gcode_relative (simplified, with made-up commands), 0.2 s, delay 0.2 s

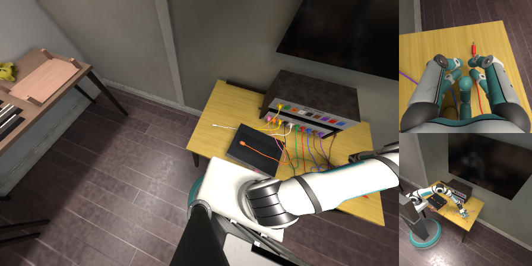R 394 -630 823, -13 -68 -72, -49 68 -55, 23, tips 0 -22 146, 21 -7 146, 10 13 147, 12 -17 93, -16 -5 146. Base. Camera -2 206 1638, 39 16 -91, 37 -93 0

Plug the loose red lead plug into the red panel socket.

G91 G1 X-0.3 Y0.8 Z0.3 A-0.3 B-0.3 C-0.4 S23.4
